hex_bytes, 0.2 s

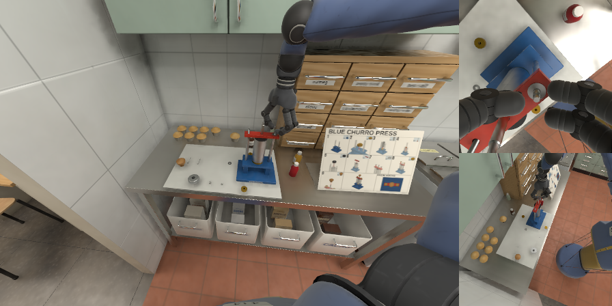R 195 349 563, 0 100 0, 60 0 -80, 20, tips 0 -22 159, 15 21 160, -15 20 160. Base. Head -14 40. Camera 631, 0 65 76, 100 0 0

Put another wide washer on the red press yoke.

78075D61C8057F98C1D95800800800800800800800800800800800800800800
